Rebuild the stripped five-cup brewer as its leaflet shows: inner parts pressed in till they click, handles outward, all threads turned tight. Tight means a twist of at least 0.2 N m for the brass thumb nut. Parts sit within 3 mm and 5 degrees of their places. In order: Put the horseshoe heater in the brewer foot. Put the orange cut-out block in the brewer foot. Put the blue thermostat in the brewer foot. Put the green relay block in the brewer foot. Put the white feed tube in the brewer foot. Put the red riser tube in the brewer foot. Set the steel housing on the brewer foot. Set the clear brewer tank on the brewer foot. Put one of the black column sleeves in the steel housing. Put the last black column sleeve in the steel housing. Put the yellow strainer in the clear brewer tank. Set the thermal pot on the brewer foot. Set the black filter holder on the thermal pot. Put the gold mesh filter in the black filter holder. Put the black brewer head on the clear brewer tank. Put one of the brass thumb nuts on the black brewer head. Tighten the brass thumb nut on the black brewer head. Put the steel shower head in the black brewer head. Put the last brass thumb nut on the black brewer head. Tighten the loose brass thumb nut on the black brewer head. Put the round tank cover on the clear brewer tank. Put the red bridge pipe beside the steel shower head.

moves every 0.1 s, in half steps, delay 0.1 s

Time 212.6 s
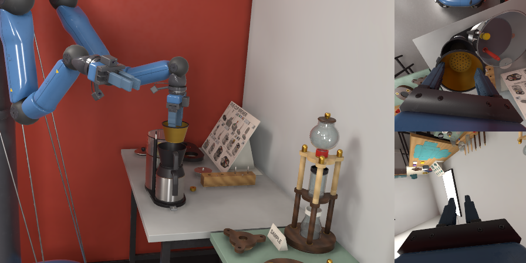C516 R463561560581521445556500583023e366601628 L489622677500600500526500597070e419579713

L497522497
L502510501
hold
hold
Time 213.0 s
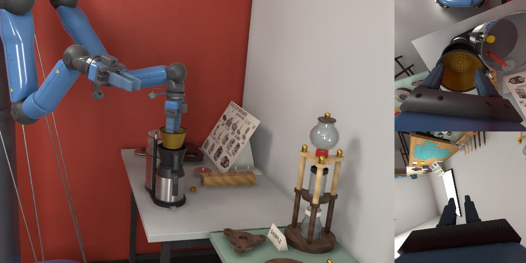C516 R464561561581521445556500583023e365601628 L487627675500600500526500597070e418581713

hold
hold
hold
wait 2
L499502502
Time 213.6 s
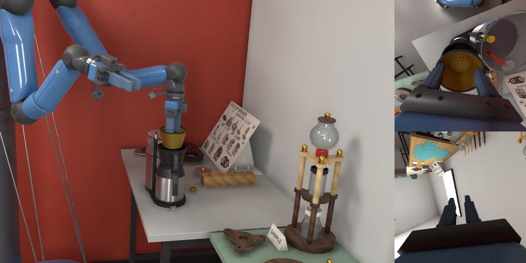C516 R463561561581521445556500583023e365601628 L487627675500600500526500597070e418581713

L499506502
L497514500502502501500
L498522499
L498532499
